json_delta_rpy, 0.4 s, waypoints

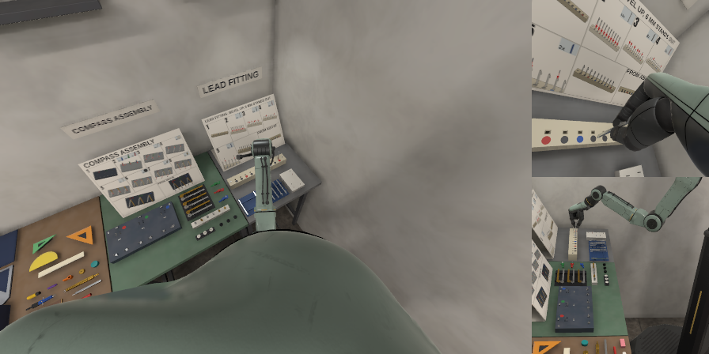R 694 191 932, 8 -4 -100, 96 25 6, 0, tips 19 45 148, 22 64 150, 8 54 76, -13 52 67. Base. Head 14 56. Camera 98 17 1689, 54 14 -83, 25 -97 0

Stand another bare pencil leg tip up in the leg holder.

{"arm": {"position": {"x": 32.2, "y": -23.6, "z": -0.7}, "rotation": {"roll": -0.2, "pitch": -0.2, "yaw": -29.1}, "thumb": {"thumb_x": 1.0, "thumb_y": 8.5, "thumb_z": -2.9}, "index": {"index_x": 1.4, "index_y": -8.6, "index_z": -3.3}, "middle": {"middle_x": -0.1, "middle_y": 0.1, "middle_z": 0.5}, "ring": {"ring_x": 0.0, "ring_y": 0.1, "ring_z": 0.0}}, "base": {"forward": -0.2, "left": 0.0, "turn_left": 0.0}, "head": {"pan": -0.2, "tilt": 0.0}}
